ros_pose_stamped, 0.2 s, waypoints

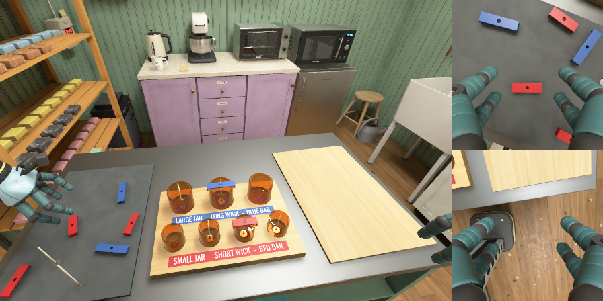R 283 -380 233, 20 -1 -98, -4 -100 0, 76, tips 19 -46 131, 19 46 131, -19 46 131, -19 -47 131. L 486 404 114, 20 -39 -90, -89 -46 0, 70, tips 19 44 131, 19 -43 131, -19 -43 131, -19 43 131. Base. Camera 138 -3 547, 78 -3 -62, -4 -100 0
right_pose: {position: {x: 0.2832, y: -0.3804, z: 0.2328}, orientation: {x: 0.994, y: -0.020, z: 0.103, w: 0.003}}
right_gripper: {position: 0.0763}
right_thumb: {thumb_x: 0.0185, thumb_y: -0.0461, thumb_z: 0.1314}
right_index: {index_x: 0.0186, index_y: 0.0464, index_z: 0.1313}
right_middle: {middle_x: -0.0186, middle_y: 0.0460, middle_z: 0.1313}
right_ring: {ring_x: -0.0186, ring_y: -0.0466, ring_z: 0.1312}
left_pose: {position: {x: 0.4865, y: 0.4044, z: 0.1138}, orientation: {x: 0.833, y: -0.506, z: 0.189, w: 0.118}}
left_gripper: {position: 0.0701}
left_thumb: {thumb_x: 0.0186, thumb_y: 0.0436, thumb_z: 0.1313}
left_index: {index_x: 0.0186, index_y: -0.0426, index_z: 0.1315}
left_middle: {middle_x: -0.0186, middle_y: -0.0427, middle_z: 0.1312}
left_ring: {ring_x: -0.0186, ring_y: 0.0429, ring_z: 0.1313}
base: {forward: 0.0000, left: 0.0000, turn_left: 0.000}

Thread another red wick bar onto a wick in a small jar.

right_pose: {position: {x: 0.2834, y: -0.3802, z: 0.2328}, orientation: {x: 0.994, y: -0.020, z: 0.103, w: 0.003}}
right_gripper: {position: 0.0766}
right_thumb: {thumb_x: 0.0183, thumb_y: -0.0462, thumb_z: 0.1317}
right_index: {index_x: 0.0186, index_y: 0.0472, index_z: 0.1312}
right_middle: {middle_x: -0.0186, middle_y: 0.0467, middle_z: 0.1312}
left_pose: {position: {x: 0.4866, y: 0.4047, z: 0.0721}, orientation: {x: 0.833, y: -0.506, z: 0.190, w: 0.117}}
left_gripper: {position: 0.0717}
left_thumb: {thumb_x: 0.0186, thumb_y: 0.0441, thumb_z: 0.1313}
left_index: {index_x: 0.0186, index_y: -0.0439, index_z: 0.1314}
left_middle: {middle_x: -0.0186, middle_y: -0.0441, middle_z: 0.1315}
left_ring: {ring_x: -0.0186, ring_y: 0.0441, ring_z: 0.1313}
base: {forward: -0.0002, left: 0.0002, turn_left: 0.000}
